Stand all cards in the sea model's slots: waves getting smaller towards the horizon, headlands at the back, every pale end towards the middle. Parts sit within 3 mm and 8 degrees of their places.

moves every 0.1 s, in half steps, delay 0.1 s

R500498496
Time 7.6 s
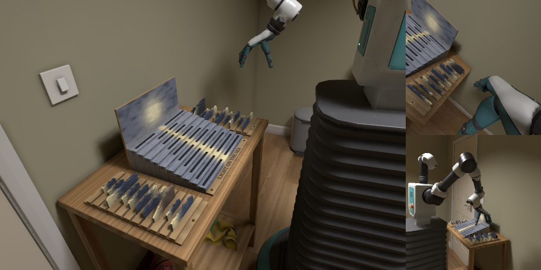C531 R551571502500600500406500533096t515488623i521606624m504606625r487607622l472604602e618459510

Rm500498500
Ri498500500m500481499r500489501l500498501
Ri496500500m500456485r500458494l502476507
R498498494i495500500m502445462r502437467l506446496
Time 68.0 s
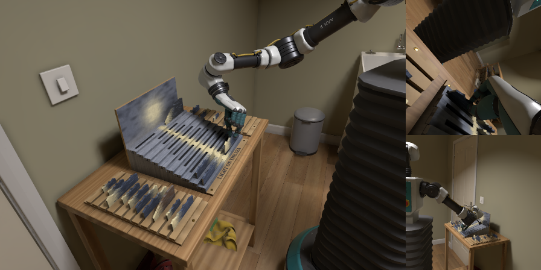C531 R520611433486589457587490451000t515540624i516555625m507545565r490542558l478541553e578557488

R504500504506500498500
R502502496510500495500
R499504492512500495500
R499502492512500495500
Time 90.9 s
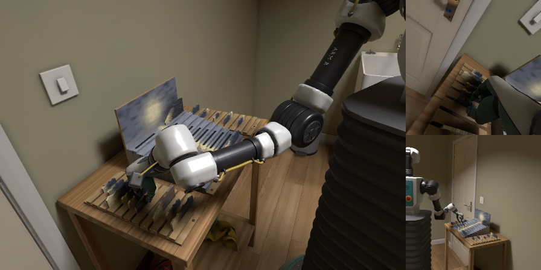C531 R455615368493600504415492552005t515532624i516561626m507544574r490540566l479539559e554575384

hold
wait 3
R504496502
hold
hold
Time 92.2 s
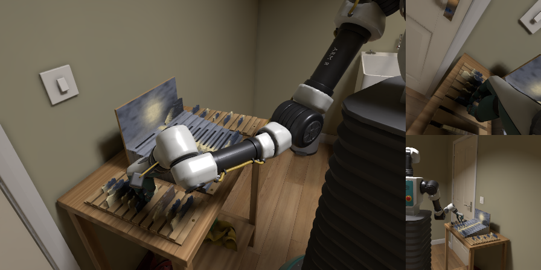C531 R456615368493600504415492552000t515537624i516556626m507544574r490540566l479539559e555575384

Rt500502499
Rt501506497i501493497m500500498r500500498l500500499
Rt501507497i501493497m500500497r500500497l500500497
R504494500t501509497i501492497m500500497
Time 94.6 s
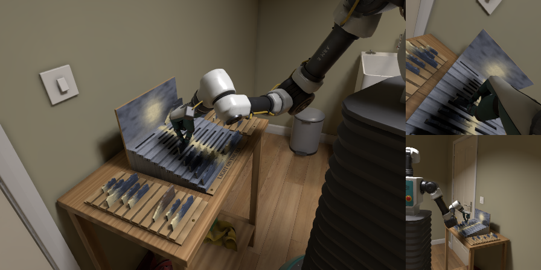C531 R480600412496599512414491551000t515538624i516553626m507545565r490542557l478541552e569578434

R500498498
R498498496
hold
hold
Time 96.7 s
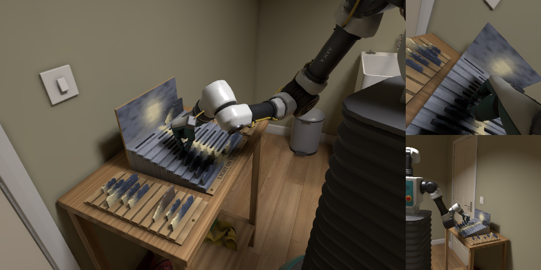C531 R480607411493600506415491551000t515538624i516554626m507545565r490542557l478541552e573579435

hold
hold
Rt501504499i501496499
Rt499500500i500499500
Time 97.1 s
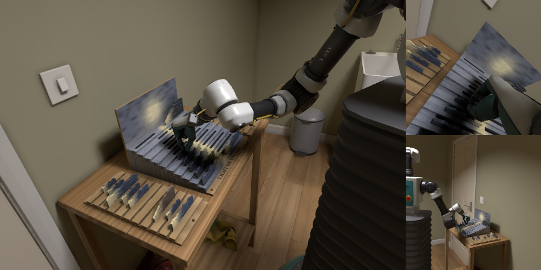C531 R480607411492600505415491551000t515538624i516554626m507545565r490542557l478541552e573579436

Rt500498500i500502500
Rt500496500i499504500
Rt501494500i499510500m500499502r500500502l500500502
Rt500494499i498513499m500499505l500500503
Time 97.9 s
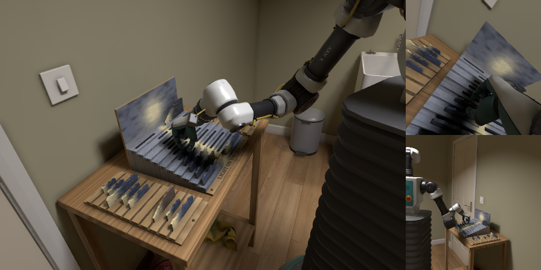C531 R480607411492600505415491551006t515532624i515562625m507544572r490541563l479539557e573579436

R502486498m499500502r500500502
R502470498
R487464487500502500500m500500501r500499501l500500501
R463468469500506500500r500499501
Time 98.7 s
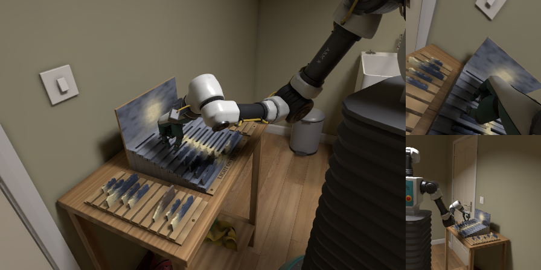C531 R466601401491600504417490555005t515532624i515561625m506543574r490540566l478539559e559580414

R404512428496496504500
R410516435496496504500
R421518440498496502500
R434520449502496500500
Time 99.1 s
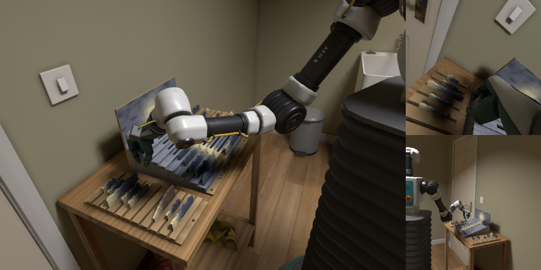C531 R447604387490599501416491553005t515532624i515561625m506543574r490541566l478540559e547573397

R453524464504498498500
R474530478504500496500
R491532493504500498500
R500528498502500500500
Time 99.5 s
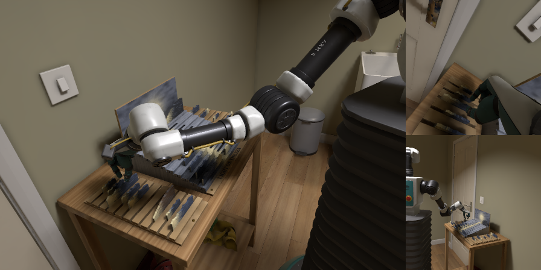C531 R439610380493600504415492552005t515532624i515561625m506543574r490541566l478540559e541567389

R504522502
hold
hold
hold
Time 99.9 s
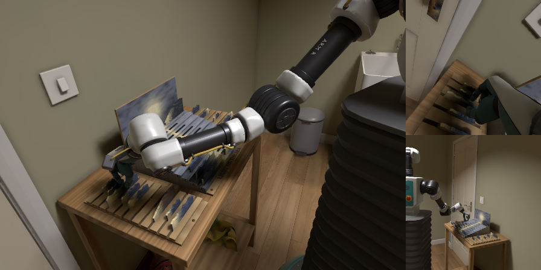C531 R438614380492600504415491552005t515532624i515561625m506543574r490541566l478540559e541567388

R502496500
hold
Rt500505500i500495500
hold
Rt500505500i501495500
Rt500505500i501495500
Rt500505500i501495500
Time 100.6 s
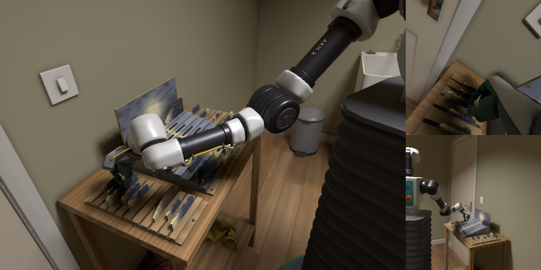C531 R438614380492600504415491552000t515537625i516556626m506543574r490541566l478540559e541567388

Rt500501499i500498499
Rt501505498i501494498m500500499r500500499l501500499
Rt501507497i501493497m500500497r500500497l501500497
R502486498t501508497i501493497
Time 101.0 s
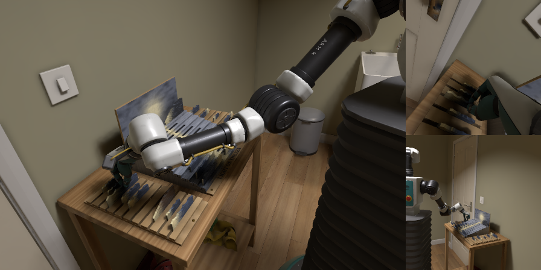C531 R438614380492600504415491552000t515538624i516555626m506543574r490541565l479540559e541567388

R502468498m500500497r500500497
R511440507502504500500m500500497r500500497l500500498
R526416522506512500500i501493498m500500497l500500498
R542408543512516499500m500500497r500500497l500500498
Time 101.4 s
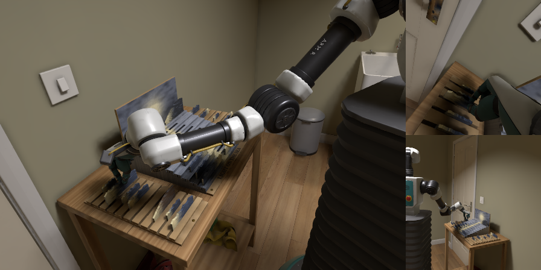C531 R439607381493600505416491553000t515539624i516554625m506544570r490540562l479540556e541567390

R554416566516514499500m500500497r500500497l500501498
R552434576518508501500
R542454569516502501500m500500497r499501498l500501498
R528474546512500501500
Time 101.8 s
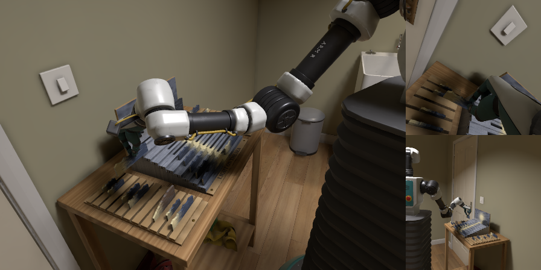C531 R448592394493599516420485558000t515539624i516554626m506544566r490540559l479541553e545572399

hold
R506494505m500501499r500502499
R502496498
hold
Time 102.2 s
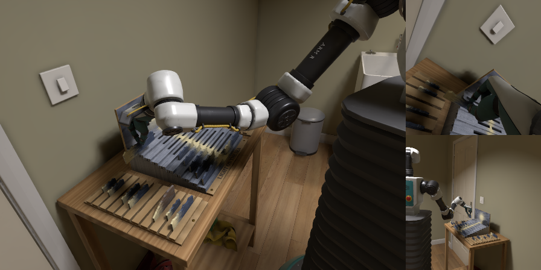C531 R450590398492598519420483557000t515539624i516554626m506544564r490542557l478541552e546572401

B499500500
B491500500
B477501500
B460502500
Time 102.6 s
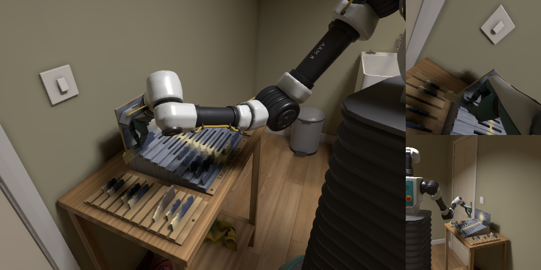C531 R451591399493598520420483557000t515539624i516554626m506545564r490543557l478541552e549572403

B448503499
B443503499
B444503499
B453502500
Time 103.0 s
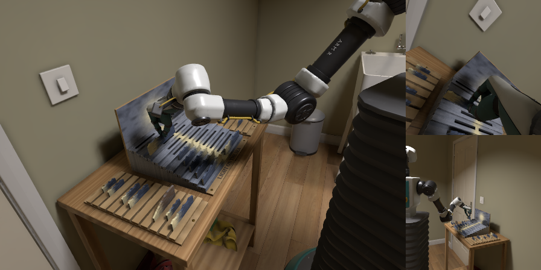C531 R472590411492598519420482558000t515539624i516554626m506545564r490543557l478541552e569573415

B467502500
B485501500
hold
hold
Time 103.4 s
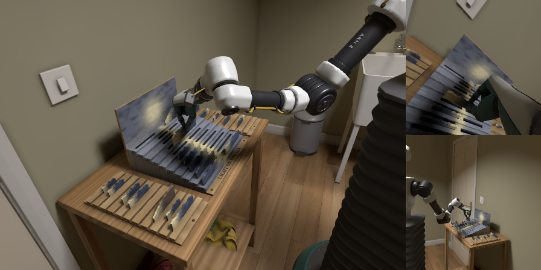C531 R482590417492598519420482558000t515539624i516554626m506545564r490543557l478541552e576572418

hold
hold
hold
hold
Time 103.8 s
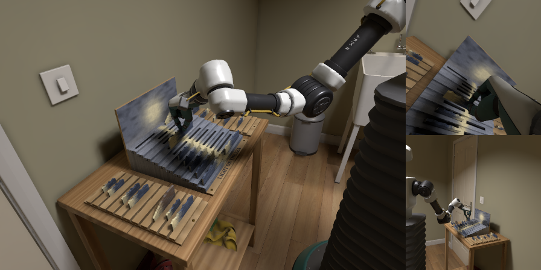C531 R480591416493598519420483558000t515539624i516554626m506545564r490543557l478541552e576572418

hold
hold
hold
hold
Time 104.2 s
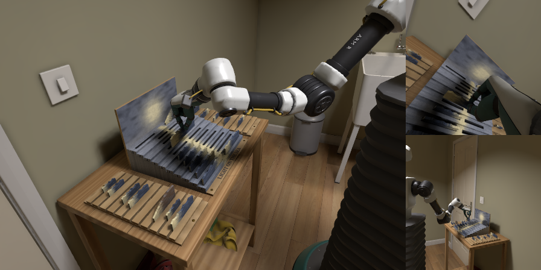C531 R480590416493598519420483558000t515539624i516554626m506545564r490543557l478541552e576572418

R521500510498502500500
R544504523496502502500
R576510542494504502500
R597516554492502503500
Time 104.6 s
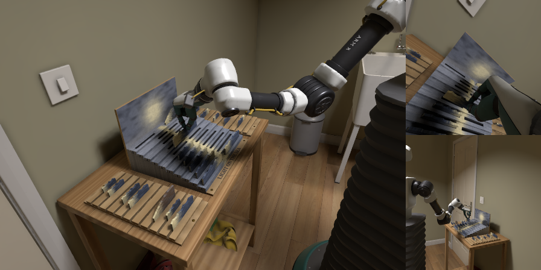C531 R485591419492598518421483559000t515539624i516554626m506545564r490543557l478541552e581576425

R611522561492500499500
R611528559494496496500
R601536552495488492500
R579542540495482490500
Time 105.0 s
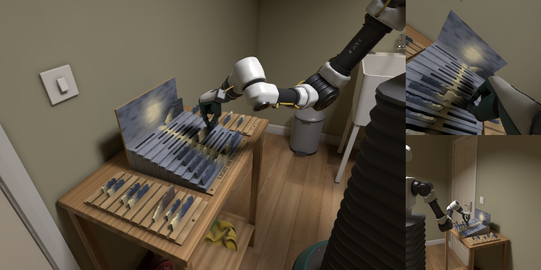C531 R506597430492599513420486559000t515539624i516554626m506545564r490543557l478541552e598578450

R548544522495484492500
R521538506496490496500
R504524498
hold
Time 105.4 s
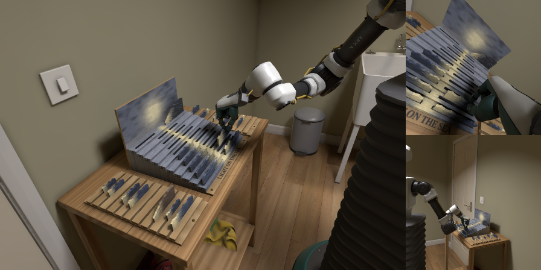C531 R515605435495599509415491551000t515539624i516554626m506545564r490543557l478541552e605575461

hold
hold
hold
R498498496504500500500
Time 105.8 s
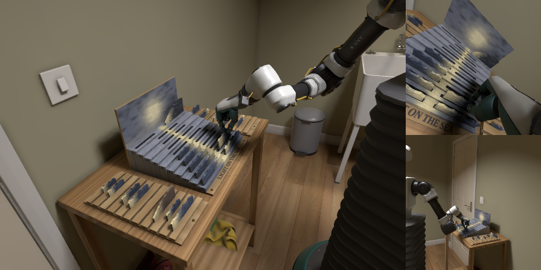C531 R515606435495599509414491551000t515539624i516554626m506545564r490543557l478541552e605575461

R496498494508502499500
R498500494t500506498i501492497
R500502496504500500500
R502506498
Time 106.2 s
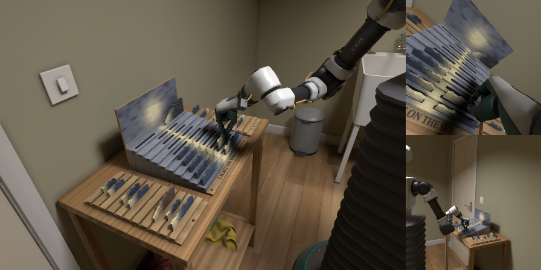C531 R514606434496599513415489551000t515538624i516554625m506545564r490543557l478541552e604577457

R502510498
R502512498
R500510496
R497506492500500502500
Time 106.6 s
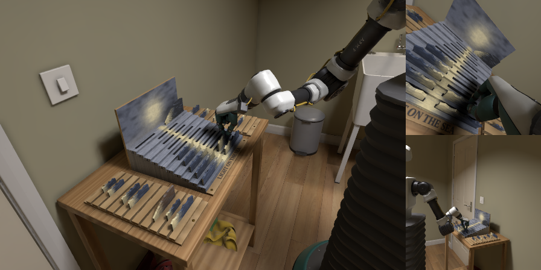C531 R514609434496599513415489551000t515538624i516554625m506545564r490543557l478541552e606578456

R495502490498500502500
R498502494494500504500
R502504500490500505500
R504506504489500507500t502507499
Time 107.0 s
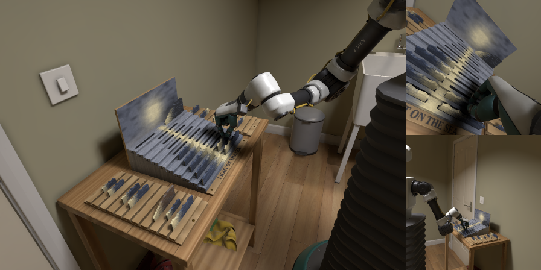C531 R513610433493599510415489551000t514538624i516554625m506545564r490543557l478541552e606578457

R504506506488500505500
hold
hold
hold
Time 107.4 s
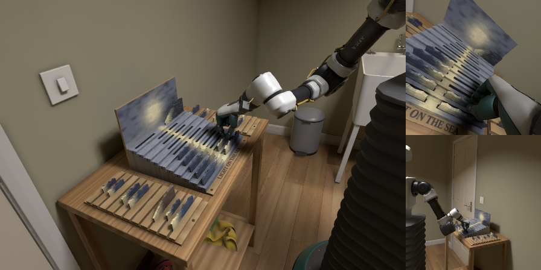C531 R514611434491599505415490552000t515538625i516554625m506545564r490543557l478541552e607576462

Rt501504499i501497499
Rt500500499i500499500
Rt500498500i500502500
Rt500496500i499504500
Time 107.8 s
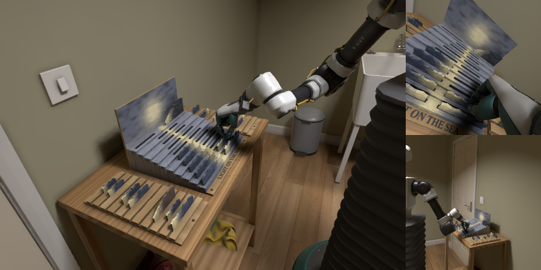C531 R514611434491599505415490552000t515537625i516555626m506545564r490543557l478541552e607576462

Rt500494500i499506499m500500502r500500502l500500502
Rt500496500i499505500m500498504r500498503
Rt500498500m500499503r500499503l501498505
Rm500498505r500497504
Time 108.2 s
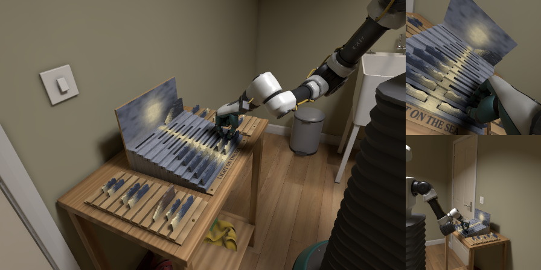C531 R514611434491599505415490552005t515532625i516560625m506543567r490541560l478540555e607576462

R502496498r500498504l500499504
Rt500501500m500499504l500500502
R502486498r500500502l500500502
R500472498m500500502r500500502
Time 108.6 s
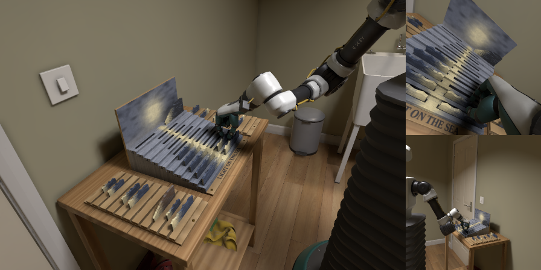C531 R514610434491599505415490552004t515533625i515561625m506542572r490539564l478539559e607575462

R493462511504500498500m500501502
R481464534511498493500r500501501
R463472567519500490500r500501501
R450484596523504490500m500501501
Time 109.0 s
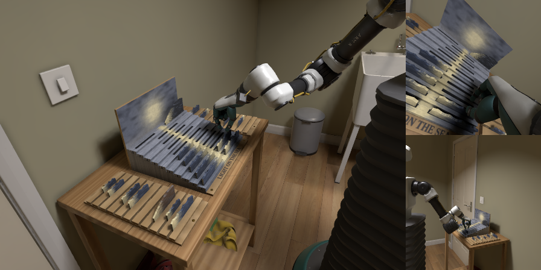C531 R511604441495599511415490551004t515533625i515561625m507543574r490540566l478539559e601569468

R443490611523506492500
R443496615521508492500
R445500613518506495500
R445504617512504495500
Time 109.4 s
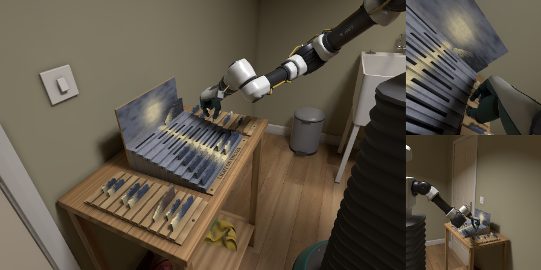C531 R499604464501597525416487553004t515533625i515561625m507544574r490540566l478539559e592558476

R446508621508502497500
R446510623502500498500
R450512622496498500500
R453512616490494505500
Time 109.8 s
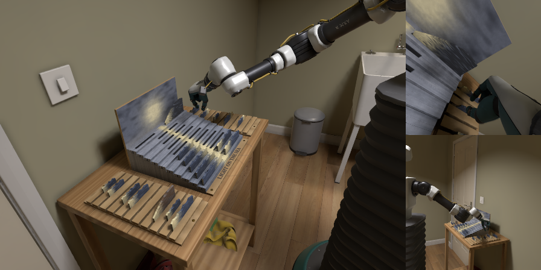C531 R488606488504596527416488553004t515533625i515561625m507544574r490540566l478539559e587549480

R467518587488492505500
R482526548490494503500
R495530514494496502500
R502528498
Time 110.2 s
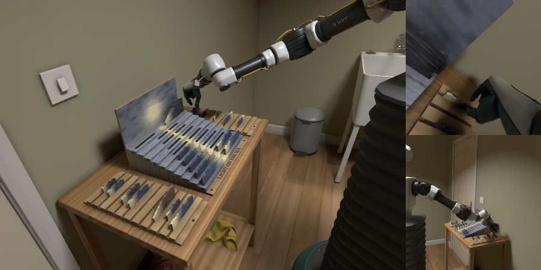C531 R483611500501598520414490551004t515533625i515561625m507544574r490540566l478539559e584549479

R504520496
hold
hold
hold
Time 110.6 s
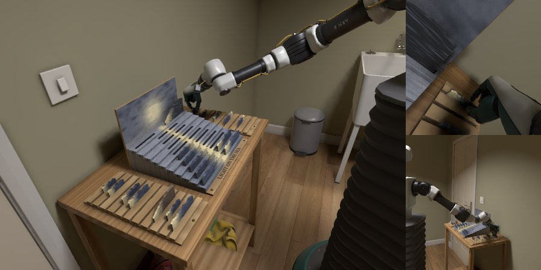C531 R483614500500598520414490551004t515533625i515561625m507544574r490540566l478539559e585551477

hold
hold
hold
R504496496
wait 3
Rt500506500i500495500
hold
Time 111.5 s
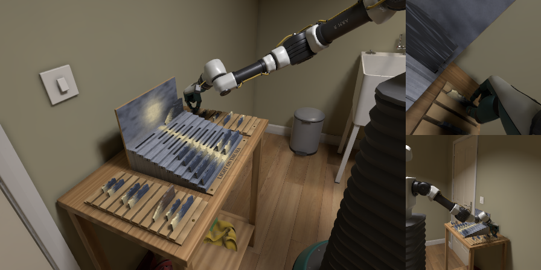C531 R484614500500598520414490550004t515533625i515561625m507544574r490540566l478539559e585551477

Rt500506500i501495500
Rt500506500i501495500
R502488498t500502499i500497500
R502476498t501506498i501494498m500500499r500500499l500500499
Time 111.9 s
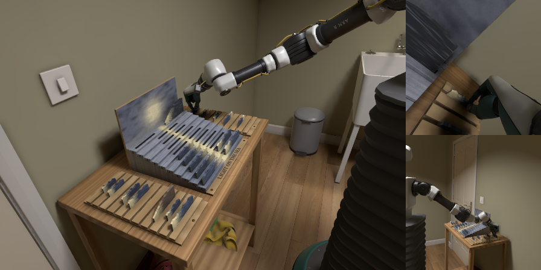C531 R484614500500598520414490550000t515539625i516556626m507544574r490540566l478539559e585551477

R505460494504498496500t501508497i501492497m500500497r500500497l501500497
R511446485511498487500
R523434460518496476500t501510497i501492497m500500497r500500497
R538426429523494468500m500500497r500500497l501500498
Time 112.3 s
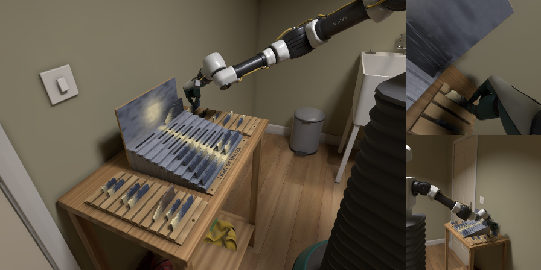C531 R486605497507596526413493549000t515539625i516555626m507544571r490540563l479539557e584545481

R551432406521492466500t501509497m500500497l500500498
R552444395516492473500m500500497r500500497l500500498
R547464392509494483500
R543478388502496494500m500500497r500501498l500501498
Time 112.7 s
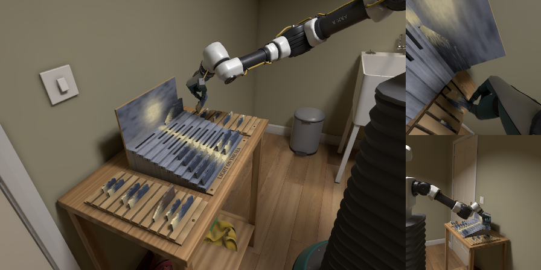C531 R495594479522590538410503544000t515540624i516555626m507544568r490540560l479539554e583548479

R542492380494498502500
R540504372491498509500
R539514368487500515500m500501498r499501499l500501499
R538520373484504519500
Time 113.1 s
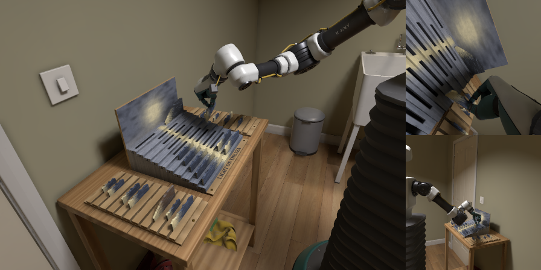C531 R503595455516593533409501542000t515540624i516555626m507544565r490541558l479540553e587563467

R533524391486508521500
R527528412490512521500
R515528443495510518500
R508532473499506510500
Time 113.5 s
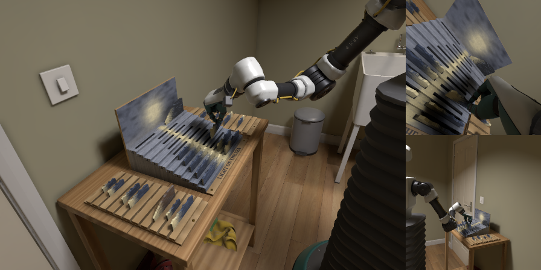C531 R508600436505597526413491549000t515540624i516555626m507545564r490542558l478541552e595577449

R504528494500502504500
hold
hold
hold
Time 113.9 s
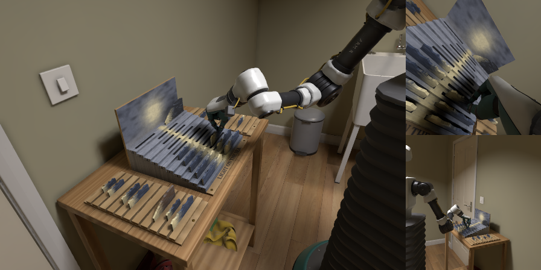C531 R508604436503597526414490549000t515540624i516555626m507545564r490542558l478541552e597579448

hold
R500498496502502498500
R498498494504504498500
R498500496
R500504498
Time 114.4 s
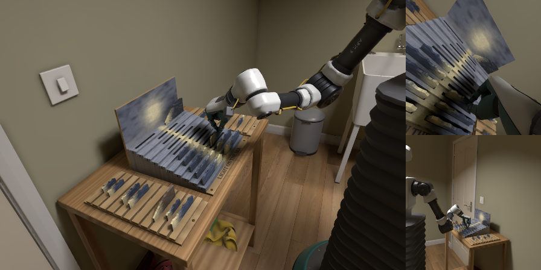C531 R508605435505596527414490551000t515540624i516555626m507545564r490542558l478541552e596579445

R500506500
R502508498
R502510498
R502510498
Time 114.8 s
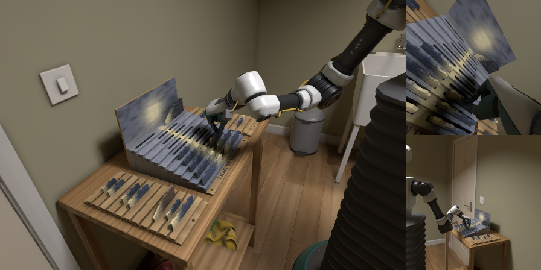C531 R507607435505596527414490551000t515540624i516555626m507545564r490542558l478541552e597580445

R500506494
R497502490498500500500
R500500494494500502500
R502504500490500505500
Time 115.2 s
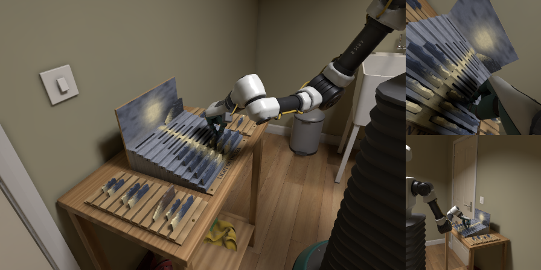C531 R507608434504597526414490551000t515540624i516555626m507545564r490542558l478541552e597580444

R504506506487500507500
R506506505487500507500
R504500504
hold
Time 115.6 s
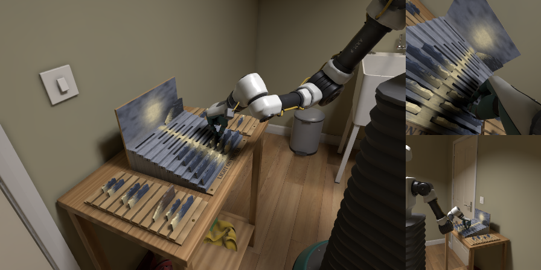C531 R508610435501598518415491552000t515540624i516555626m507545564r490542558l478541552e599579450

hold
hold
hold
hold
R500498500
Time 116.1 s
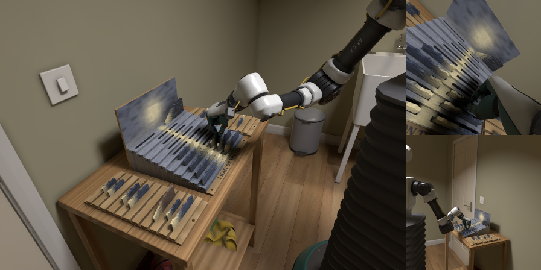C531 R508609435500598518415491552000t515540624i516555626m507545564r490542558l478541552e599579450

hold
hold
hold
Rt501504499i501496499
Rt501500500i500499500
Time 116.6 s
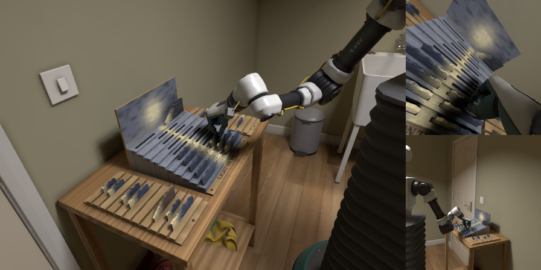C531 R507610436501598518415491552000t515540624i516555626m507545564r490542558l478541552e599579450

Rt500498500i500502500
Rt500496500i500504500
Rt500494499i499506499m500500502r500500502l500500502
Rm500499505r500499504l500500503
